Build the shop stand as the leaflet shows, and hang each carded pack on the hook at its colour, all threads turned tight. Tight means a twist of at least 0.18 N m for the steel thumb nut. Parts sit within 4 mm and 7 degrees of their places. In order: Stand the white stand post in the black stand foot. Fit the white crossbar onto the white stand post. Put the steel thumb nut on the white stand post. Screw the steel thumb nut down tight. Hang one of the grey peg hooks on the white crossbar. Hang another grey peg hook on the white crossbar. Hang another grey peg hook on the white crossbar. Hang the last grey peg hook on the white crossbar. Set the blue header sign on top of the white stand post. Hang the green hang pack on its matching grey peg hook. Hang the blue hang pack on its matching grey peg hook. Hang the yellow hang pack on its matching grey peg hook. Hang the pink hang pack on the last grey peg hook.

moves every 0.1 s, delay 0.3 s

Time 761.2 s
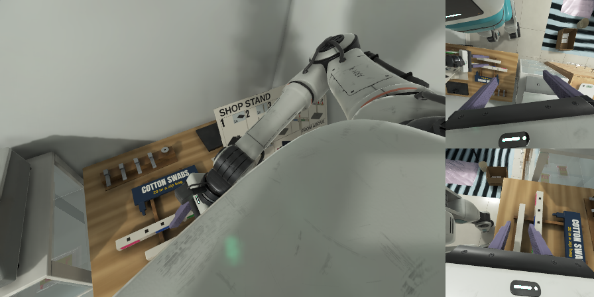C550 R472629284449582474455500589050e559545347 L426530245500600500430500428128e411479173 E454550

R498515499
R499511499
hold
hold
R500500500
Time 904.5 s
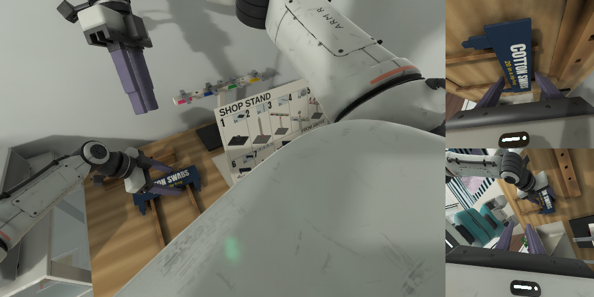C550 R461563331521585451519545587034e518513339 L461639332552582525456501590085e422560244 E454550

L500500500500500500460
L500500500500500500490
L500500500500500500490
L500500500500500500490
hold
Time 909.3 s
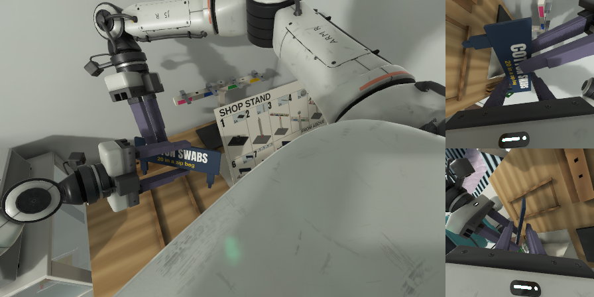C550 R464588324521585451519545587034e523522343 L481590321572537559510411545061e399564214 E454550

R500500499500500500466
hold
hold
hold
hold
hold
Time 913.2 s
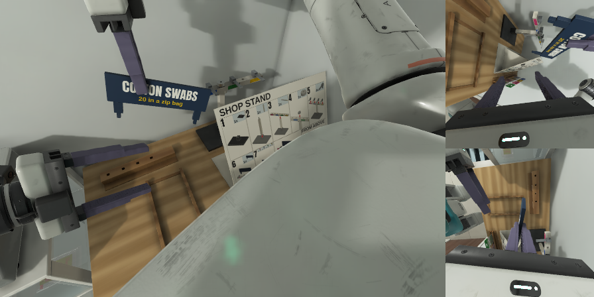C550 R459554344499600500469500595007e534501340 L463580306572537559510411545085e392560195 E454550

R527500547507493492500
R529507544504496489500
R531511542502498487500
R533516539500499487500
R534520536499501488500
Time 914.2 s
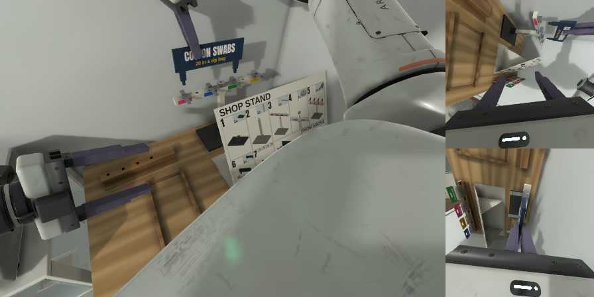C550 R487560388526596514452500588007e535507343 L463580306572538559510411545085e392560195 E454550

hold
R500500500
hold
hold
hold
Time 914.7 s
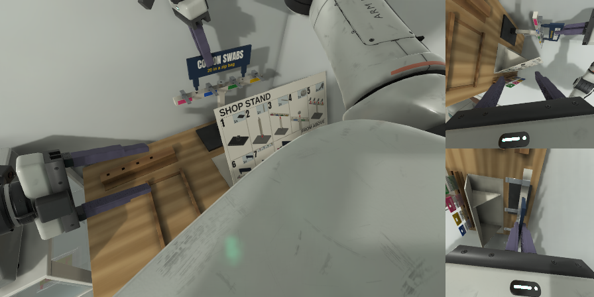C550 R491566392527595514452500588007e537510344 L463580306572537559510411545085e392560195 E454550

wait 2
R500501500
R499503500501501499500
R499505500e499497498
R500506499e500498500
R500506500
R500507500
hold
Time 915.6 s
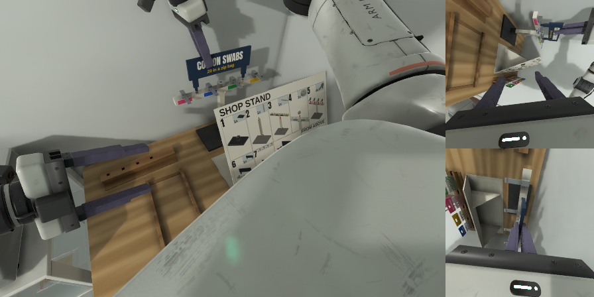C550 R491568392528595515453500588007e537509344 L463580306572537559510411545085e392560195 E454550

hold
R500500500
hold
hold
R500503500
R500505499500499500500
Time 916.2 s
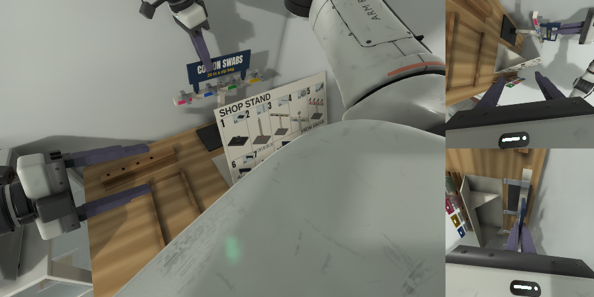C550 R491570392528595515453500588007e537510344 L463581306572537559510411545085e392560195 E454550

R500506499500498500500
R500505500
R500503500
hold
hold
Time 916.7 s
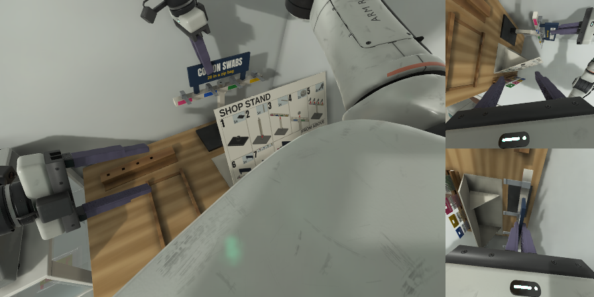C550 R491572392527595515451500587007e538511344 L463581306572537559510411545085e392560195 E454550

hold
R500502500500500500521
hold
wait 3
R500499500
R499495500
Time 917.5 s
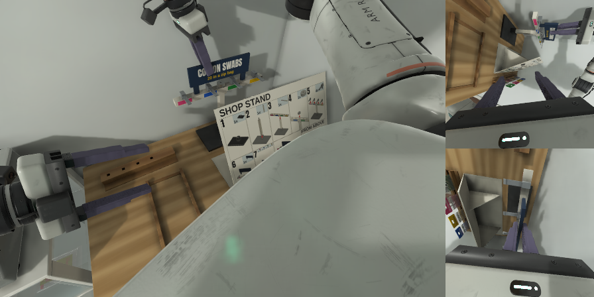C550 R491573392528595515451500587028e538511344 L463581306572537559510411545085e392560195 E454550

R497489499
R494482497
R493475495
R494475491500502502540
R496481486501507505540
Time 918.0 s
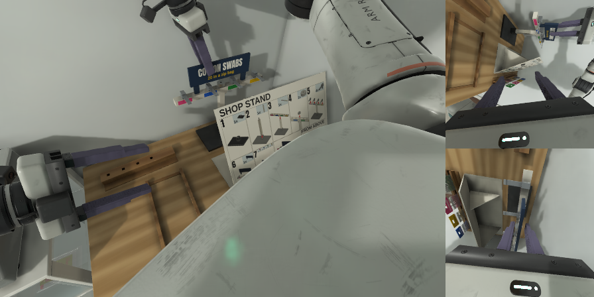C550 R490570391527595515451500587028e537510344 L463581306572537559510411545085e392560195 E454550

R500488483501511508540
R501491480501514509540
R502492478501515510520
R502494477500516509500
R504496477499516509500
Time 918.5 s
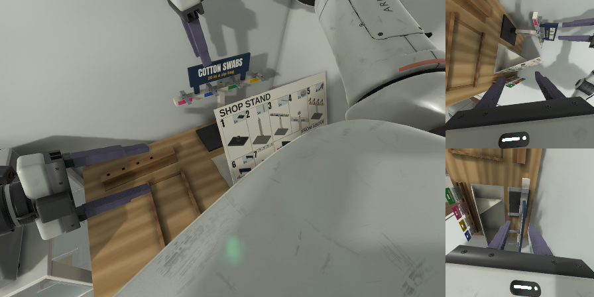C550 R488559385521597514462495592073e542506343 L463581306572537559510411545085e392560195 E454550

R505498475498516508500
R507499473498517508500
R508500472498517507500
R510502470497517506500e524503497
R511504470496517505500e523503496
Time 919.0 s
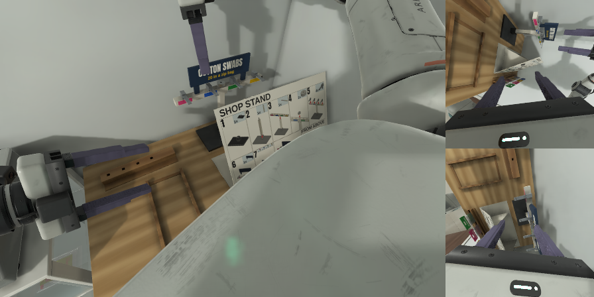C550 R490557371508599510492491599082e557507343 L463581306572537559510411545085e392560195 E454550

R512507469495517504500
R514509468495517503500
R516511468495517502500
R517514469494517501500
R518517469494516500500
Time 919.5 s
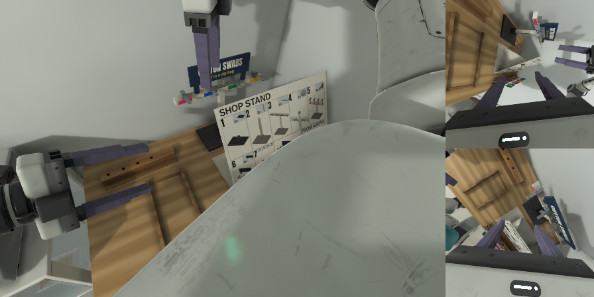C550 R496559355500600503525497597082e570510341 L463580306572537559510411545085e392560195 E454550

R519519470494516498500
R520521471493516497500
R520523472493515496500
R521525474493515495500
R521526475493515494500
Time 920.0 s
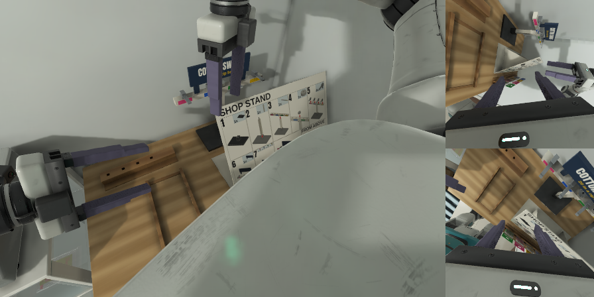C550 R506568338499600494554506584082e581518339 L463580306572537559510411545085e392560195 E454550

R521527477493514493500
R521527479494513492500
R521529480494512490500
R522531480494512490500
R522532482495510491500
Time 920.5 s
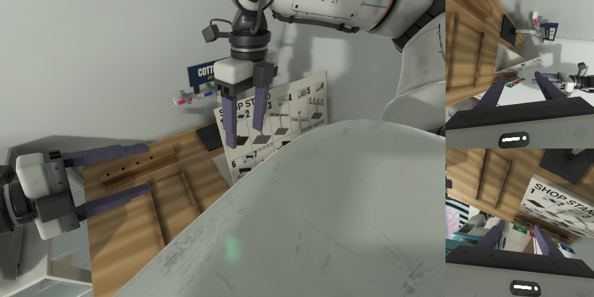C550 R517582325506598481575508565082e589525337 L463580306572537559510411545085e392560195 E454550

R519532485497506494500
R514527488498503496500
R509519492
R504510497
hold
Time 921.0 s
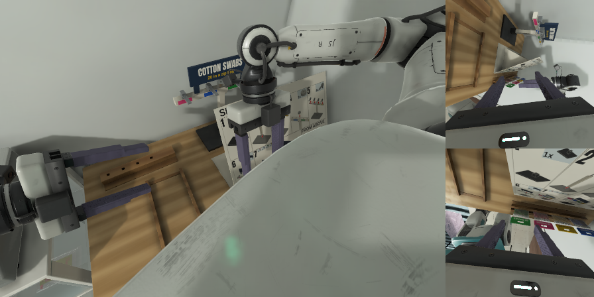C550 R529599315517594471586501551082e592531334 L463580306572537559510411545085e392560195 E454550

R500500500
R500500500
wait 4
R501505498
R502512496
R502516495
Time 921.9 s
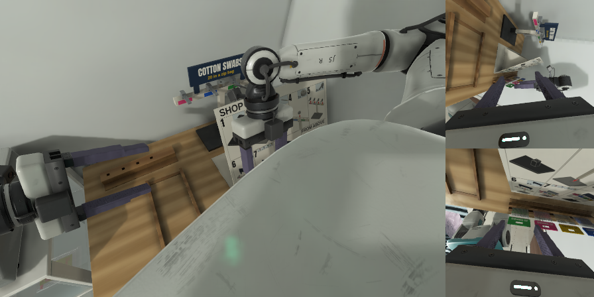C550 R530603314517594470586500550082e593532334 L463580306572537559510411545085e392560195 E454550

R502518495
R503520494
R504520494
R503516495
R502511496
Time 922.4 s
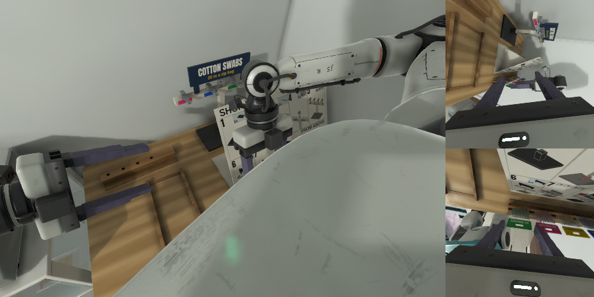C550 R531610311518594470586500550082e593533334 L463580306572537559510411545085e392560195 E454550

R501506498
hold
hold
R500500500500500500497
hold
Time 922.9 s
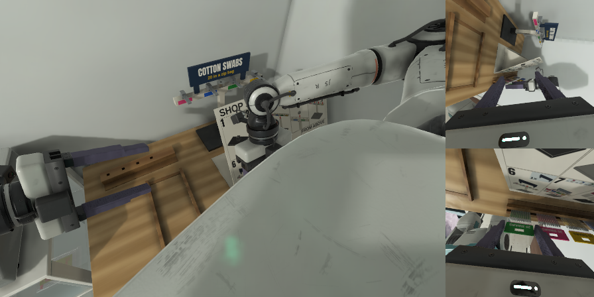C550 R533617309517594470586500550082e593534334 L463580306572537559510411545085e392560195 E454550

hold
R500500500500500500497
hold
R500500500500500500497
hold
hold
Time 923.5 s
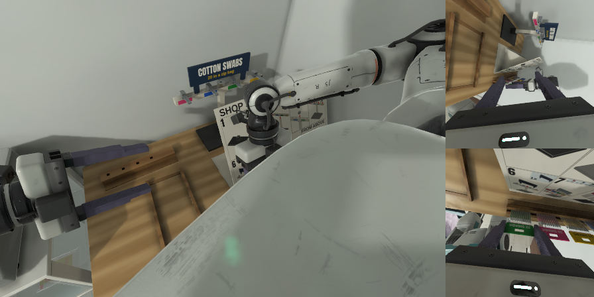C550 R533617309517594470586500550076e593534334 L463580306572537559510411545085e392560195 E454550

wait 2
R500493500
R500486500
R499481500
R499477501500499501500
R491472505499494505500
R483469509497487511500
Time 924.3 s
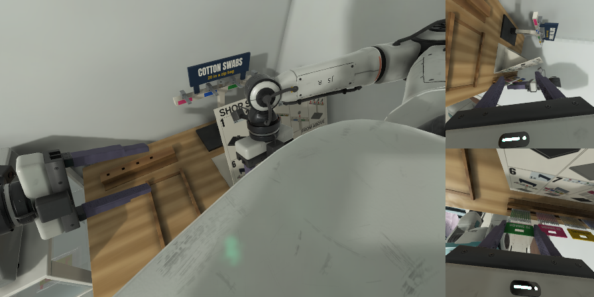C550 R532611309517594470586500550075e595534333 L463580306572537559510411545085e392560195 E454550

R478467512497480515500
R477465513497476518500
R476465514498473519500
R477466515500473519500
R477466516502473519500
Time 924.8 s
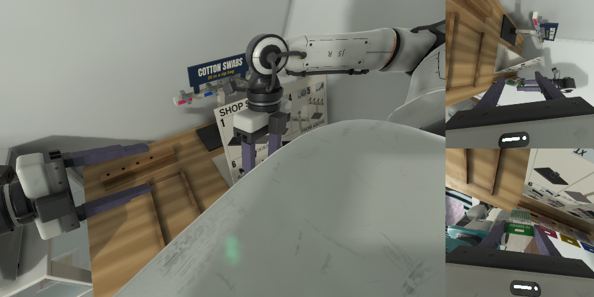C550 R524594314505595470567520572075e596532332 L463580306572537559510411545085e392560195 E454550

R477465516504472518500
R478465518505472517500
R478465519506473516500e491487505
R479466520508472515500
R480466521509472515500
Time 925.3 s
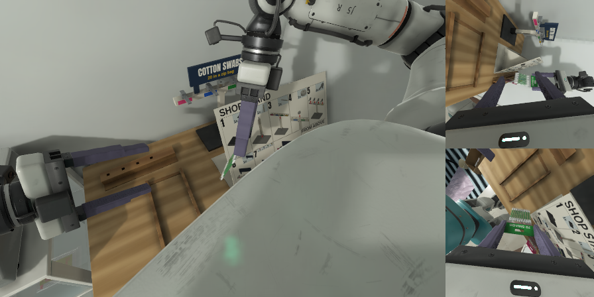C550 R511575323487595472513530594075e592529334 L463580306572537559510411545085e392560195 E454550

R482467522510472514500
R484468523512471513500
R486470524514470511500
R488472525516470509500
R491476526517469508500e491487502
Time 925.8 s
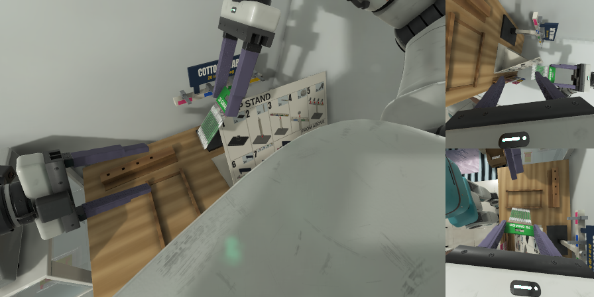C550 R501557335475594478457510590075e586522337 L463581306572537559510411545085e392560195 E454550

R494479526518469507500
R498483526519469504500
R501488526520468502500
R504493527521468500500
R507498526521469497500
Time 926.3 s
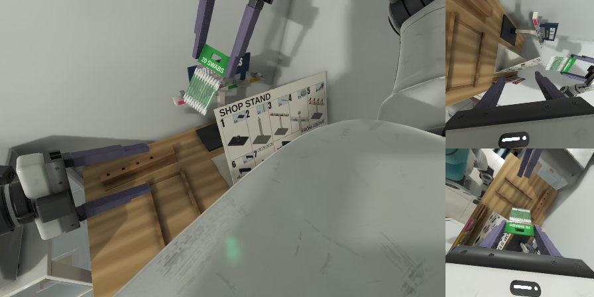C550 R497544348471595492415478549075e580516339 L463581306572537559510411545085e392560195 E454550

R510503525521469494500
R513508525521470492500
R518515526521472490500
R522521527519474489500
R524529527514480490500
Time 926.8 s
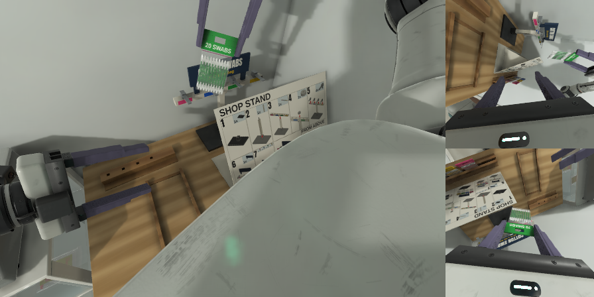C550 R501544363476596514404478484075e581517339 L463581306572537559510411545085e392560195 E454550

R525537526510486493500
R524542523505493496500
R521545520
R517547518
R513548517501500500500
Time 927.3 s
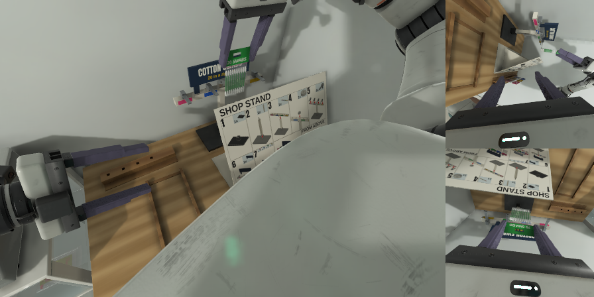C550 R513561377483594529413500451075e591527335 L463581306572537559510411545085e392560195 E454550

R507543515
R503536513
R500526509
R499516505
R499507502
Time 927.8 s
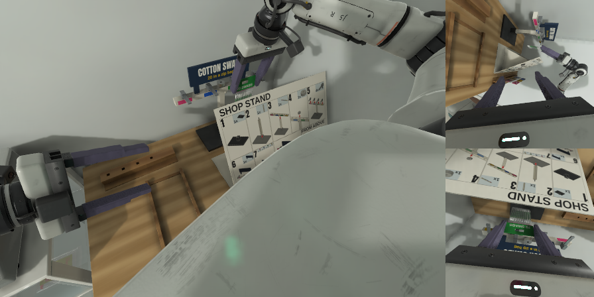C550 R519585385483594530413500450075e597533331 L463581306572538559510411545085e392560195 E454550

hold
hold
hold
hold
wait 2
R498500502
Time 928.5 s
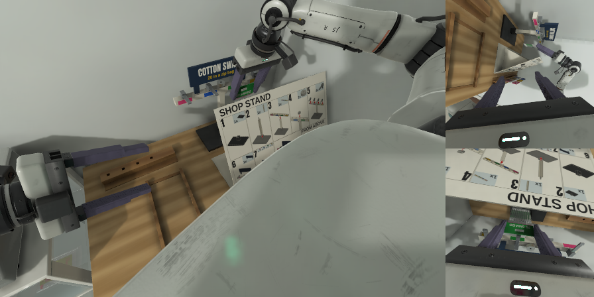C550 R519589387483594530413500451075e596533331 L463581306572537559510411545085e392560195 E454550

R497500504
R496500506
R496500508
R495500509
R494500511
R493500511e491494505
R493501510e491494505
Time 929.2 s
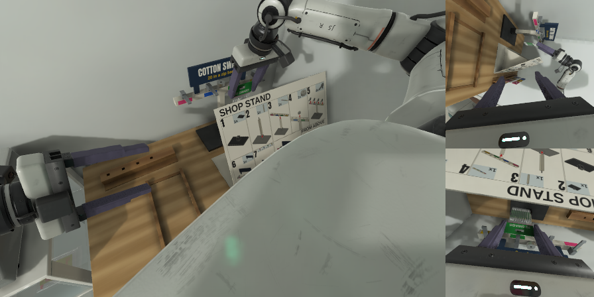C550 R517589390483594530413500451075e594532334 L463581306572537559510411545085e392560195 E454550

R495502509e493496504
R497503507
R499502504
R500501501
hold
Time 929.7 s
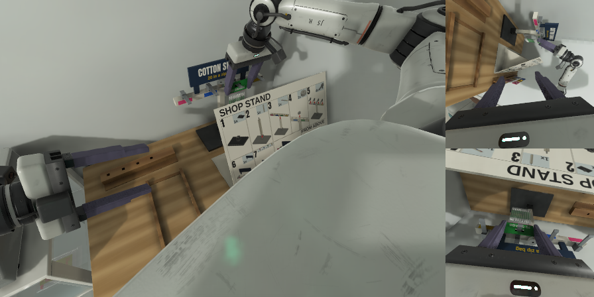C550 R514589395483594530413500451075e589530336 L463580306572537559510411545085e392560195 E454550

hold
R500500500500501500506
hold
hold
hold
R501496499
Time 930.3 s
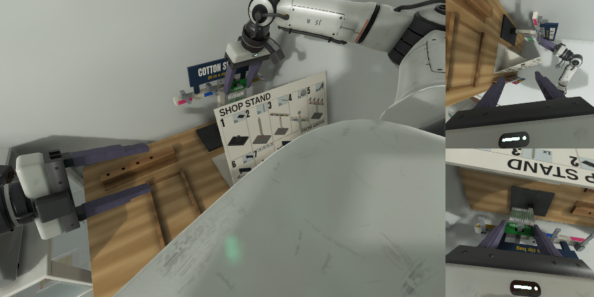C550 R514590396483594530413500451075e589530336 L463580306572537559510411545085e392560195 E454550

R502489497
R503481494
R505473491
R511468487499504500500
R519465482497512501500
